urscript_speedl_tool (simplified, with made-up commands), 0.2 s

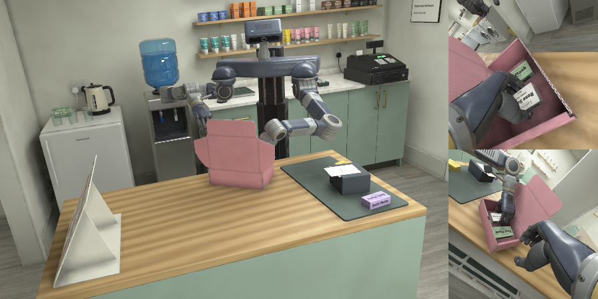R -111 521 1584, 8 98 -19, 39 -21 -90, 35, tips 15 22 124, 21 72 125, 4 72 126, -12 72 122, -27 74 109. L 62 668 1437, -1 100 -1, 92 0 -38, 47, tips 15 -16 124, 21 -79 125, 4 -79 125, -12 -78 122, -27 -75 109. Base. Camera 1555, -3 35 93, 100 8 0

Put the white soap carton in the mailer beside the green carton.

right: speedl(in_tool([0.000, 0.000, 0.000, 0.00, 0.00, 0.00]), a=5)
right: rq_move(162)
right: set_thumb([0.000, 0.000, 0.000])
right: set_index([0.000, 0.000, 0.000])
right: set_middle([0.000, 0.000, 0.000])
right: set_ring([0.000, 0.000, 0.000])
right: set_little([0.000, 0.000, 0.000])
left: speedl(in_tool([-0.001, -0.001, 0.004, 0.00, 0.00, 0.00]), a=5)
left: rq_move(121)
left: set_thumb([0.002, 0.055, 0.005])
left: set_index([0.000, -0.034, 0.002])
left: set_middle([0.000, -0.023, 0.002])
left: set_ring([-0.001, -0.019, 0.001])
left: set_little([0.000, -0.016, 0.000])
set_base([0.000, 0.000, 0.00])
